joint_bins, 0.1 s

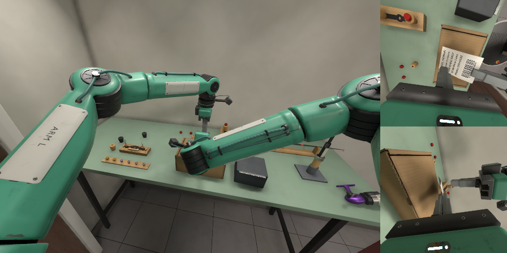R joints 113 5 -117 109 40 -84 30, 625 60 167, 92 -4 -39, 39 -1 92, 0. L joints 112 11 -115 63 119 -83 -46, 709 67 175, 0 0 -100, -100 3 0, 0. Torso joints 514. Base. Camera 135 30 531, 85 15 -51, 19 -98 1

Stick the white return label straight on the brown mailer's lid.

124 128 128 128 129 130 128 0 128 128 128 128 128 128 128 0 128 128 128 128
